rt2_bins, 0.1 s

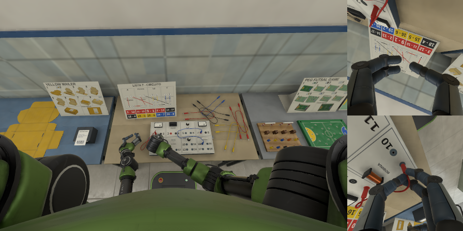R 330 136 83, -11 29 -95, -90 39 22, 0, tips 0 -4 143, 12 9 146, -12 -2 144. L 406 264 145, 91 -18 -38, 7 96 -28, 15, tips 0 17 130, 12 -15 131, -12 -16 131. Base. Head 0 62. Camera 94 0 1005, 47 0 -88, 0 -100 0

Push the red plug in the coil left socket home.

0 127 128 126 128 128 128 255 128 128 128 128 128 128 128 128 128 128 128 128 128 128 128 224 128 128 128 128 128 128 128 128 128 128 128 128 128 128
